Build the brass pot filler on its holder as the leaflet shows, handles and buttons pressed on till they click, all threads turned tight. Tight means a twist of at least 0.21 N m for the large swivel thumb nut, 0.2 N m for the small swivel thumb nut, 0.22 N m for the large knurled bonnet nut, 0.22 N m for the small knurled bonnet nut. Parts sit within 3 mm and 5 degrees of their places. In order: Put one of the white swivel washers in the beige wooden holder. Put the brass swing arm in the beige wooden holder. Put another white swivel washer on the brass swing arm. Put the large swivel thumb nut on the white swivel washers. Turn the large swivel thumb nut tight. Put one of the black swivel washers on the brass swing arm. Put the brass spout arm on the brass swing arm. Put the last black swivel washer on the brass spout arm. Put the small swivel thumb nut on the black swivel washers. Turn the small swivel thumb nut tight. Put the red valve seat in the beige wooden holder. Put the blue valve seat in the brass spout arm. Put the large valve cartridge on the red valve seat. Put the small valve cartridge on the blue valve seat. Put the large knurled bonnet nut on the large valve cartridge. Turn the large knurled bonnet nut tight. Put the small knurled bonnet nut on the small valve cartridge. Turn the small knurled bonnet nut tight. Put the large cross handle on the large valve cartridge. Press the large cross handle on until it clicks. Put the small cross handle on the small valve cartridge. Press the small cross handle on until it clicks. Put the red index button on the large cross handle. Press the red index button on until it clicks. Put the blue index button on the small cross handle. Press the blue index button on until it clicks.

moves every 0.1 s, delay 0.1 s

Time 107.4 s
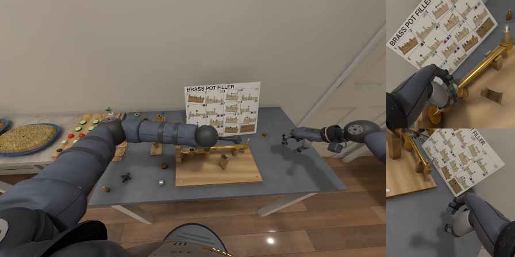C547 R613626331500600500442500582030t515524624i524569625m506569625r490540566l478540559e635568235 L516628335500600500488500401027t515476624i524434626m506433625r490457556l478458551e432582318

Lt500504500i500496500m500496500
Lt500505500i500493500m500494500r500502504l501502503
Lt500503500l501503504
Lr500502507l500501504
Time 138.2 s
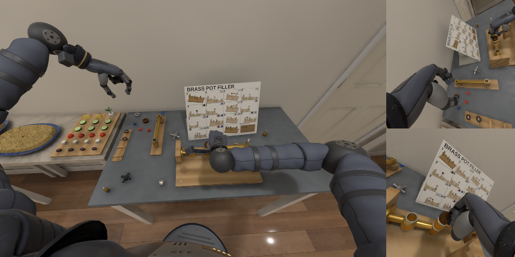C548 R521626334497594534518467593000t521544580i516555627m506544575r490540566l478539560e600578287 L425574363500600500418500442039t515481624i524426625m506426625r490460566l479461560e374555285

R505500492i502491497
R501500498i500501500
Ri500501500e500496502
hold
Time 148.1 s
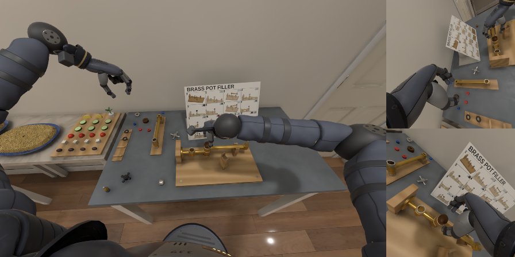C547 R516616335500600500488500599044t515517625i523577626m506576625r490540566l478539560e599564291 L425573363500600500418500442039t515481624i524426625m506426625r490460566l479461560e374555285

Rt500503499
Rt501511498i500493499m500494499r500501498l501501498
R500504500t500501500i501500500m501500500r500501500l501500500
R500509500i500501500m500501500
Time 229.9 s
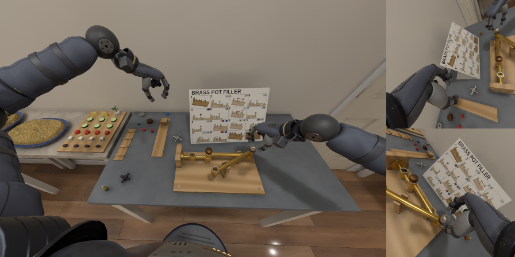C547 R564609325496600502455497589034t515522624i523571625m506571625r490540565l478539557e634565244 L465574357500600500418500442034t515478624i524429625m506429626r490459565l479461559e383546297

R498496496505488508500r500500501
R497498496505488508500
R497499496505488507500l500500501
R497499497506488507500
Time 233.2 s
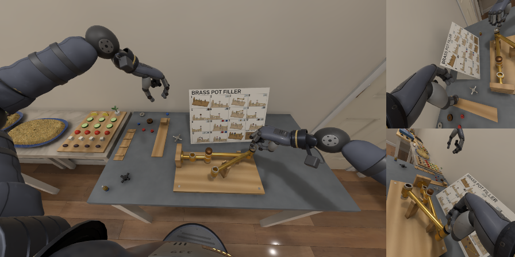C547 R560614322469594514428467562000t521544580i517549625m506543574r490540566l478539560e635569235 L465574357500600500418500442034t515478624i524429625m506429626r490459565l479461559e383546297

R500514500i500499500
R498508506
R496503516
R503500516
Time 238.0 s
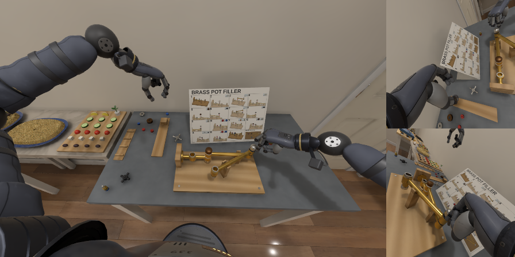C547 R567618323469594514428467562000t521543581i518540622m506543574r490540566l478539560e635569233 L465574357500600500418500442034t515478624i524429625m506429626r490459565l479461559e383545297

R477499496
R478499504i499507503
R487500516i499507503e496503518
R501500516i499503501
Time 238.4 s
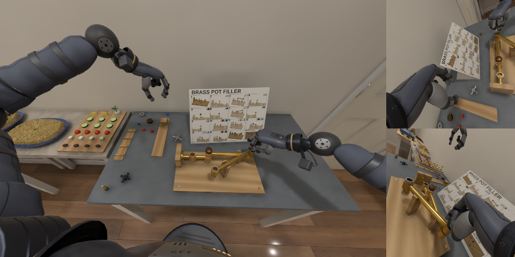C547 R560617325469594514428467561000t521544580i517547624m506543574r490540566l478539560e635571238 L465574357501600500418501442034t515478624i524429625m506429626r490459565l479461559e384545297

R515500507i500501500
R518500501
R513500501
R516501504i500496499
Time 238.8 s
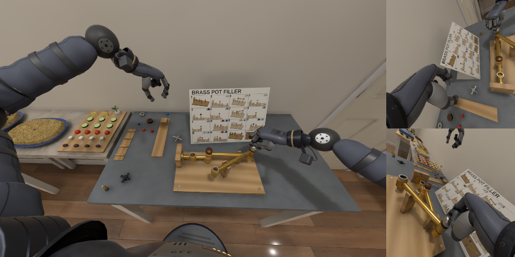C547 R564617327469594514428467561000t521544580i517554626m506543574r490540566l478539560e635571238 L465574357501600500418501442034t515478624i524429625m506429626r490459565l479461559e384545297

R524501505
R524501503i500493498
R512500500i501493498
R501499500
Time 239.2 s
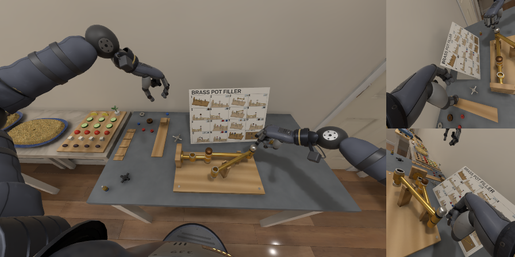C547 R571618329469594514428467561000t521544580i517549625m506543574r490540566l478539560e634571237 L465574357500600500418500442034t515478624i524429625m506429626r490459565l479461559e383545297

Ri500499500
hold
hold
R503500489
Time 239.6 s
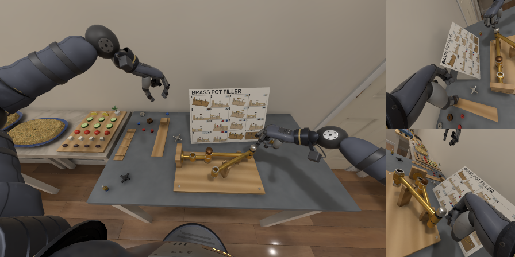C548 R571618329469594514428467561000t521544580i517547624m506543574r490540566l478539560e635571237 L465574357500600500418500442034t515478624i524429625m506429626r490459565l479461559e384545296

R503500480
R495500484
R486499494
R484500498
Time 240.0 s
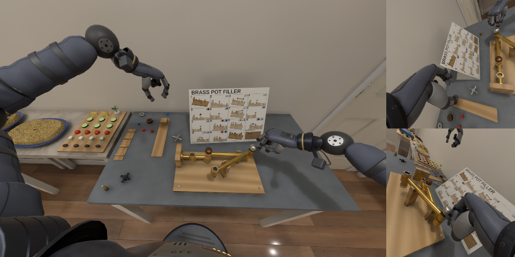C547 R569618324469594514428467561000t521544580i518544623m506543574r490540566l478539560e635569233 L465574357500600500418500442034t515478624i524429625m506429626r490459565l479461559e383545297

R485500498i500503501
R481500497i499504502
R476500498i499507503
R481500510i499507503
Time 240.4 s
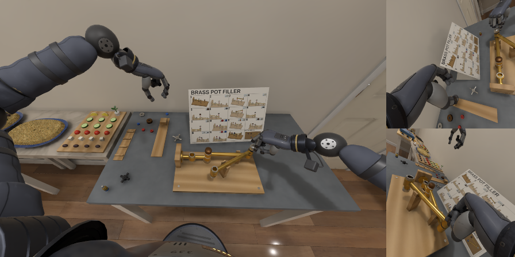C547 R561618322469594514428467561000t521543580i518545623m506543574r490540566l478539560e635570235 L465574357500600500418500442034t515478624i524429625m506429626r490459565l479461559e383545297

R492500519i499504501
R507500513
R518500503i500501500
R516500500i500499500
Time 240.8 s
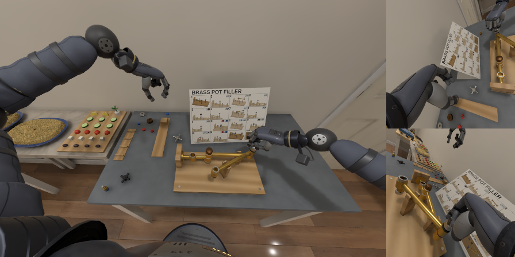C548 R563618327469594514428467561000t521544580i517552626m506543574r490540566l478539560e634572238 L465574357500600500418500442034t515478624i524429625m506429626r490459565l479461559e383545296

R512500502
R517500505
R523501505e502495496
R520501492i502489497
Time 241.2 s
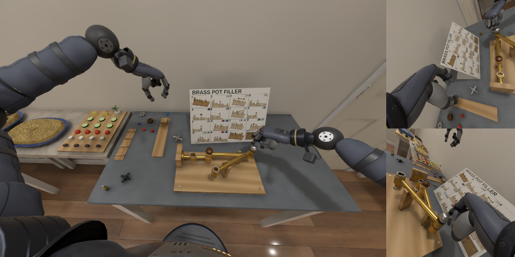C548 R569618328469594514428467561000t521544580i517552626m506543574r490540566l478539560e635571237 L465574357501600500418500442034t515478624i524429625m506429626r490459565l479461559e384545296

R510500481i501492498
R495499484i500499500
R484499494i500502501
R484500499
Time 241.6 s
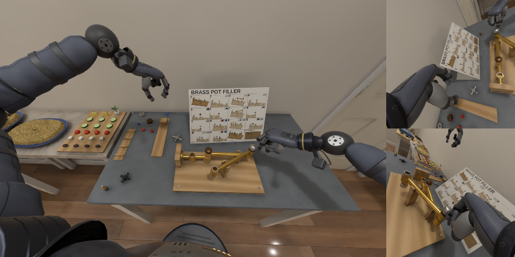C547 R569617324469594514428467561000t521544580i518544623m506543574r490540566l478539560e635569234 L465573357500600500418500442034t515478624i524429625m506429626r490459565l479461559e383545297

R486501499i499503501
R482500497i498508503
R477500497i498511504
R480499509i498511504 L497501500
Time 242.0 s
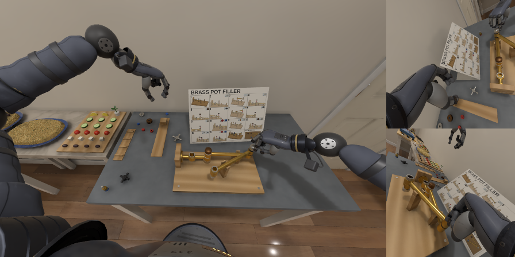C547 R561618322469594514428467561000t521543581i517546624m506543574r490540566l478539560e634570235 L465573357500600500418500442034t515478624i524429625m506429626r490459565l479461559e383545297

R491501518i499504501
R507501514i500499500
R518500504
R517499500
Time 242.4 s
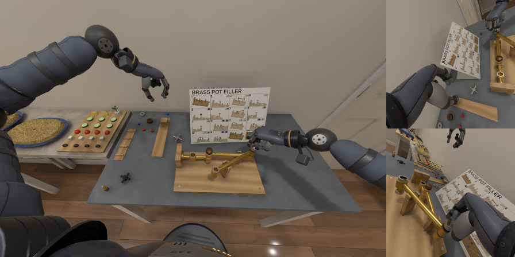C548 R563618327469594514428467561000t521544580i517552626m506543574r490540566l478539560e634572238 L465574357500600500418500442034t515478624i524429625m506429626r490459565l479461559e383545296

R512500502i500498499
R516500505i501491497
R522500504i502489497
R520501492i502487496 L503499500
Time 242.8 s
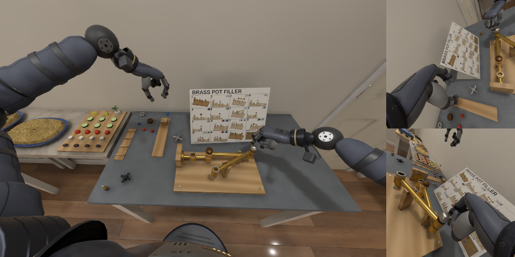C548 R569618329469594514428467561000t521544580i517552626m506543574r490540566l478539560e635572237 L465574357501600500418500442034t515478624i524429625m506429626r490459565l479461559e384545296

R510500481i501492498
R495499485i500501500 L499499498
R484499494
R483500498i500502501
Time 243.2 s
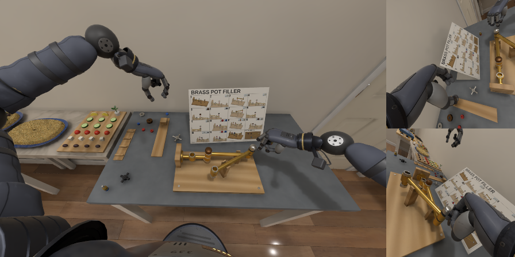C547 R569618324469594514428467561000t521543580i518543623m506543574r490540566l478539560e635570233 L465574357500600500418500442034t515478624i524429625m506429626r490459565l479461559e383546297

R486500498i500502501
R483500497e500498504
R478500499i499507503
R482500510i498507503
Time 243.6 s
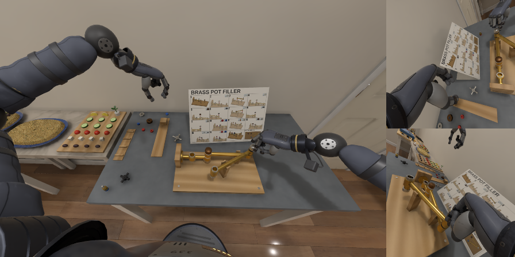C547 R561618322469594514428467561000t521543580i518545624m506543574r490540566l478539560e634570235 L465574357500600500418500442034t515478624i524429625m506429626r490459565l479461559e383546297

R492501517i499504501
R507501513i499502501
R517500504i500501500
R516499500
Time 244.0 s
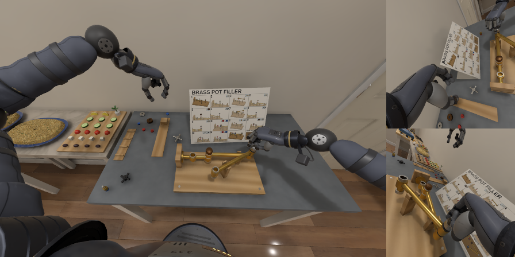C548 R563618327469594514428467561000t521544580i517552626m506543574r490540566l478539560e634572238 L465574357500600500418500442034t515478624i524429625m506429626r490459565l479461559e383545296

R513499502i500498500
R517500505i501494498
R522500504i501492498
R519500492i501490498
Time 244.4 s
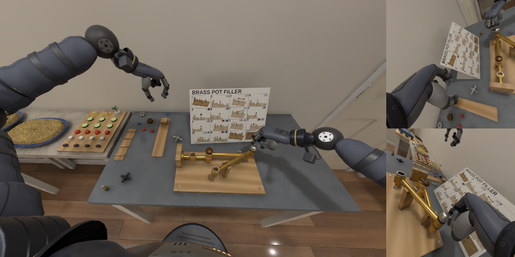C548 R569618328469594514428467561000t521544580i516553626m506543574r490540566l478539560e634572236 L465574357501600500418500442034t515478624i524429625m506429626r490459565l479461559e384545296

R509500482i501493498
R495499485i501497499
R485499494
R484500498
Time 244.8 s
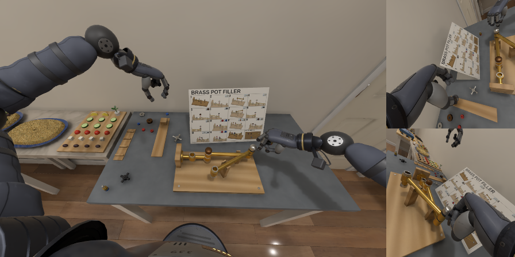C547 R569618324469594514428467561000t521544580i518544623m506543574r490540566l478539560e635570233 L465574357500600500418500442034t515478624i524429625m506429626r490459565l479461559e383546297

R486500498i499502501
R482500497i498507503
R476500498i498509503
R480499509i498510504e497503515
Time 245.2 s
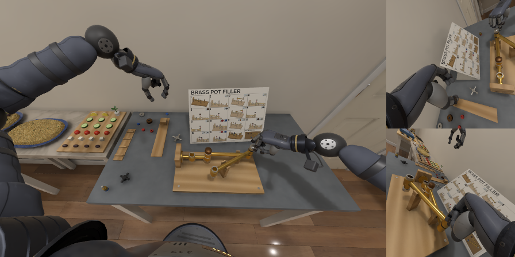C547 R561618322469594514428467561000t521543581i518545624m506543574r490540566l478539560e634571235 L465574357500600500418500442034t515478624i524429625m506429626r490459565l479461559e383546297

R491500518i499503501
R507501514 L501500501
R518501504i500499500
R517499500
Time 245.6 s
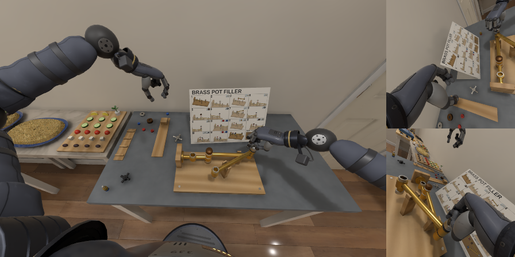C548 R562618327469594514428467561000t521544580i517552626m506543574r490540566l478539560e634572238 L465574357500600500418500442034t515478624i524429625m506429626r490459565l479461559e383545296

R513499502
R517500504i501492498
R523500505i502490497 L502500500
R518501502i502489497
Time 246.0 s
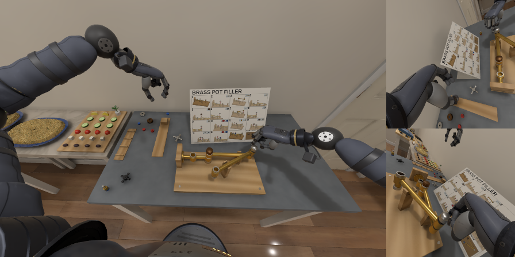C548 R569618329469594514428467561000t521544580i517551626m506543574r490540566l478539560e635572237 L465574357501600500418500442034t515478624i524429625m506429626r490459565l479461559e384545296

R508500499
R500499499i500501500
hold
R498500501i499503501
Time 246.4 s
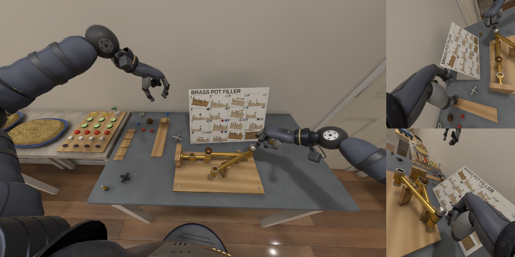C547 R571618329469594514428467561000t521544580i518546624m506543574r490540566l478539560e634572237 L465574357500600500418500442034t515478624i524429625m506429626r490459565l479461559e384545297

hold
hold
hold
hold
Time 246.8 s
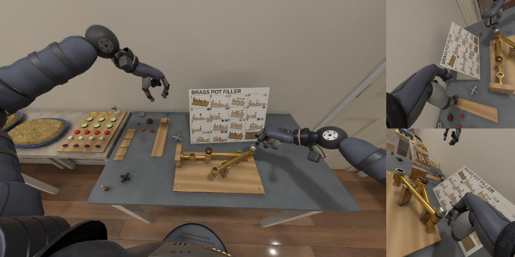C547 R570618329469594514428467561000t521544580i517548625m506543574r490540566l478539560e634572237 L465574357500600500418500442034t515478624i524429625m506429626r490459565l479461559e383545297

hold
hold
R503501490
R503501481
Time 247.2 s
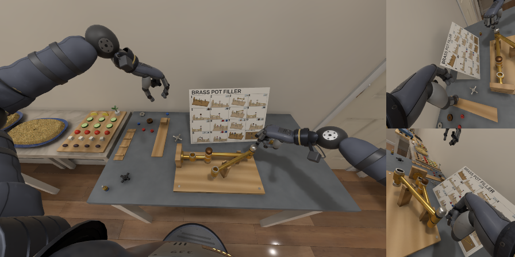C548 R571618327469594514428467561000t521544580i517548625m506543574r490540566l478539560e635571235 L465574357500600500418500442034t515478624i524429625m506429626r490459565l479461559e383545296

R495500484
R486500493
R484500498i500499500
R484500499i499504502
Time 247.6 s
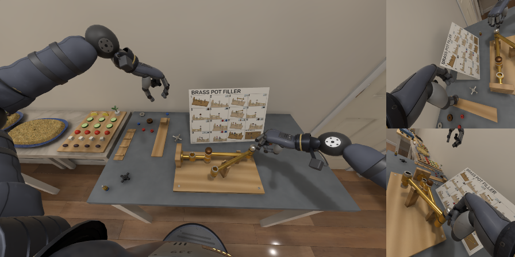C547 R567618323469594514428467561000t521544580i518541622m506543574r490540566l478539560e635570233 L465574357500600500418500442034t515478624i524429625m506429626r490459565l479461559e383545297

R481500497
R477500498i499508503
R481500509i498511504
R492500518i499504501e496503518
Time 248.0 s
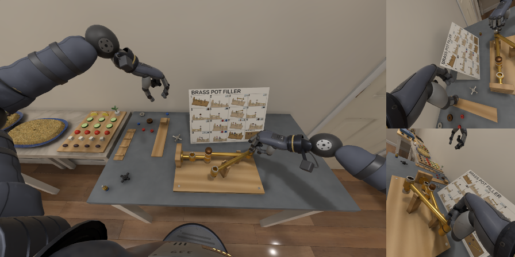C547 R560618324469594514428467561000t521544580i518547624m506543574r490540566l478539560e634572237 L465574357500600500418500442034t515478624i524429625m506429626r490459565l479461559e384545297

R507501513i500501501e498501508
R517500504i500499500e501499496
R516500500
R512499502i500498499
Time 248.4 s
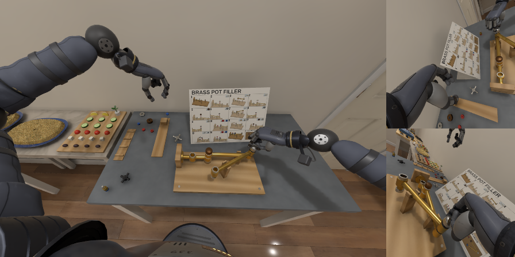C547 R564618327469594514428467561000t521544580i516555627m506543574r490540566l478539560e634572238 L465574357500600500418500442034t515478624i524429625m506429626r490459565l479461559e383545297

R517500504i501495499
R522500504i501493498
R520500493i501490497
R510500482
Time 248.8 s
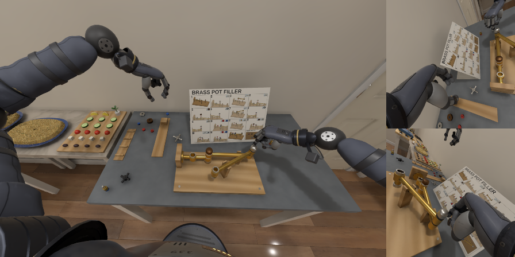C548 R571618327469594514428467562000t521544580i517550625m506543574r490540566l478539560e634571235 L465574357500600500418500442034t515478624i524429625m506429626r490459565l479461559e383545296

R495500485
R484499494i500499500
R483500498
R485500498i500501501
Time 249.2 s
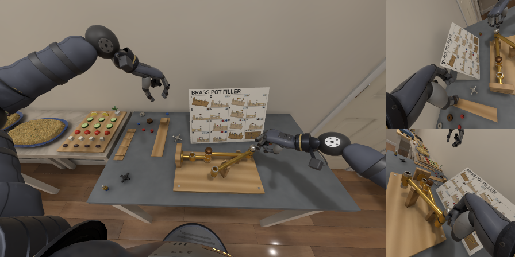C547 R567618323469594514428467561000t521544580i519540622m506543574r490540566l478539560e635570233 L465574357500600500418500442034t515478624i524429625m506429626r490459565l479461559e383545297

R482500497i499505502
R477500498
R481499509i499508503
R492500518i499506502
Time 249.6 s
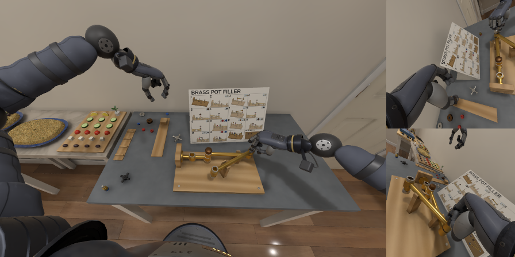C547 R560618324469594514428467561000t521544580i518545624m506543574r490540566l478539560e634572237 L465574357500600500418500442034t515478624i524429625m506429626r490459565l479461559e384545297

R507501513i499503501
R517500504i500501500
R516499500i500499500
R513499502i500498500
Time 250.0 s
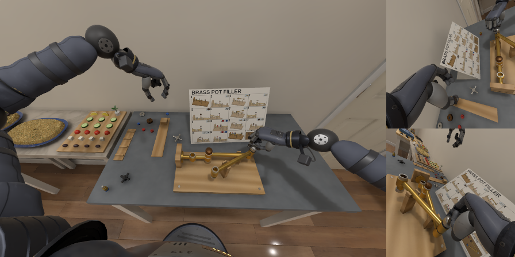C547 R564618327469594514428467561000t521544580i516555627m506543574r490540566l478539560e634573238 L465574357500600500418500442034t515478624i524429625m506429626r490459565l479461559e383545297

R517500505e501496499
R522501504
R519501492i501492498
R510500481i501492497
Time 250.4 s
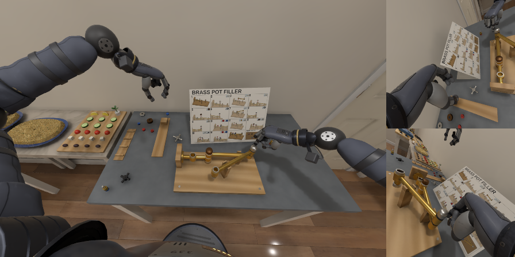C548 R571619327469594514428467562000t521544580i517549625m506543574r490540566l478539560e634571235 L465574357500600500418500442034t515478624i524429625m506429626r490459565l479461559e383545296

R495499484i500498499
R484499494i500501500
R484500499i500501501
R486500499i500502501
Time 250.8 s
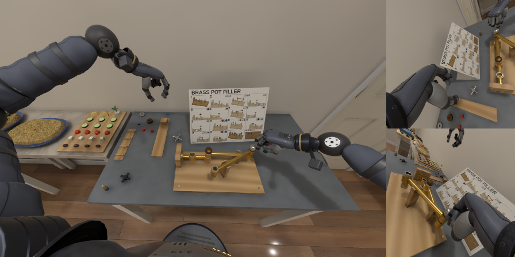C547 R567618323469594514428467561000t521544580i519540621m506543574r490540566l478539560e635570233 L465574357500600500418500442034t515478624i524429625m506429626r490459565l479461559e383545297

R482500497i499506503
R477500497
R481500508i498509504
R492501518i499505502
